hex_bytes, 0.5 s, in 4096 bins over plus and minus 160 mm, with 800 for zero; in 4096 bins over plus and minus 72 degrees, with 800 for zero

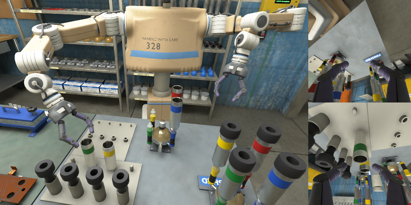R -251 443 448, 54 82 -21, 38 0 93, 62, tips 0 -40 146, 0 39 147. L 325 357 622, -21 94 -28, 79 0 -61, 54, tips 0 36 146, 0 -35 147. Base. Camera 1357, 1 54 84, 100 -3 0

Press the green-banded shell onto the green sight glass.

82180683F80080080082180080080080080080080080080080080080091B800800800800800800800800800
